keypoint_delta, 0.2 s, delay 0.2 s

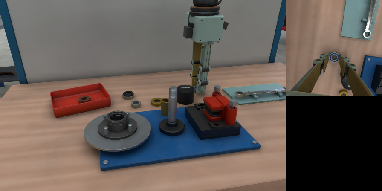R 190 345 782, 0 100 0, 16 0 -99, 40. Camera 372, -1 44 90, 100 3 0

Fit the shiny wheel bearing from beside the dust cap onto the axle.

R500472498502499492499499510
